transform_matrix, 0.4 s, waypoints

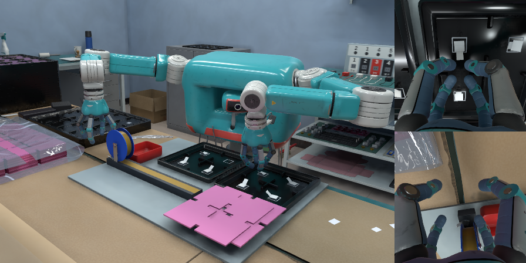R 496 -305 832, 0 1 -100, -42 91 1, 70, tips 0 -42 123, 42 0 123, 0 42 123, -42 0 123. L 362 206 808, -21 4 -98, -56 81 16, 22, tips 0 18 123, 18 0 123, 0 -17 123, -18 0 123. Base. Camera 1293 535 1219, -82 -48 -31, -51 86 2
right matrix: -0.908 -0.419 -0.003 0.496 -0.419 0.908 0.013 -0.305 -0.003 0.013 -1.000 0.832; gripper: 0.070; thumb: 0.000 -0.042 0.123; index: 0.042 0.000 0.123; middle: 0.000 0.042 0.123; ring: -0.042 0.000 0.123
left matrix: -0.801 -0.560 -0.212 0.362 -0.580 0.813 0.045 0.206 0.147 0.159 -0.976 0.808; gripper: 0.022; thumb: 0.000 0.018 0.123; index: 0.018 0.000 0.123; middle: 0.000 -0.017 0.123; ring: -0.018 0.000 0.123
base: 0.000 0.000 0.000

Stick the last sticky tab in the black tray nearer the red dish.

right matrix: -0.810 -0.586 -0.001 0.495 -0.586 0.810 0.001 -0.305 0.001 0.001 -1.000 0.785; gripper: 0.071; middle: 0.000 0.041 0.123
left matrix: -0.801 -0.560 -0.212 0.362 -0.580 0.813 0.045 0.206 0.148 0.159 -0.976 0.808; index: 0.017 0.000 0.123; middle: 0.000 -0.018 0.123
